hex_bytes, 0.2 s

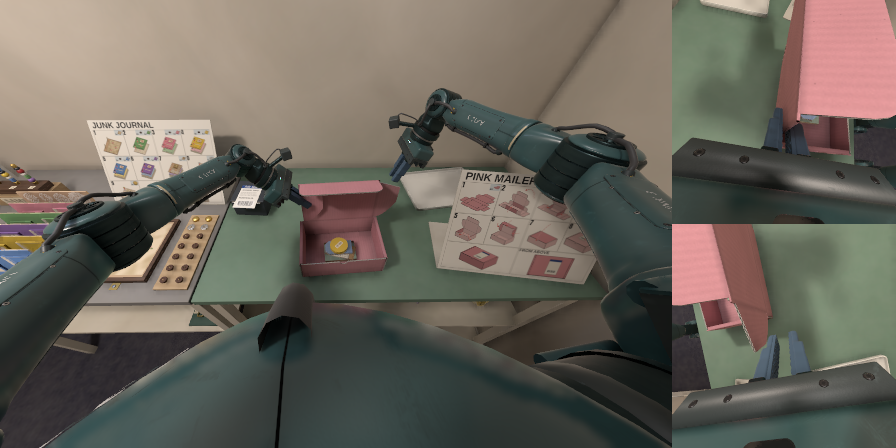R 176 418 536, -35 94 -3, -9 0 100, 15. L -85 465 469, 71 70 2, 4 -1 -100, 6. Base. Head -9 50. Camera 628, 0 77 64, 100 0 0

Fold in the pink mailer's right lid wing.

76177297B7E88418029F2800800800800800800FF7800800800800800
